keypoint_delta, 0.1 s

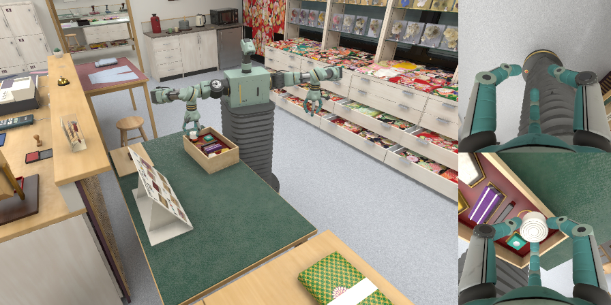R -247 807 1470, -4 100 -4, -74 0 67, 43, tips 0 -32 147, 27 15 146, -23 13 146. L 489 770 1615, 1 100 0, -22 0 -98, 50, tips 0 33 146, 28 -17 147, -29 -16 146. Base. Camera 972, -2 55 84, 100 4 0

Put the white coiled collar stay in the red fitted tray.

R501500498489501511510501491t500504499i497498499m503497499 L501501498499500496501499505t500501500i500500500m499500500 B489499498
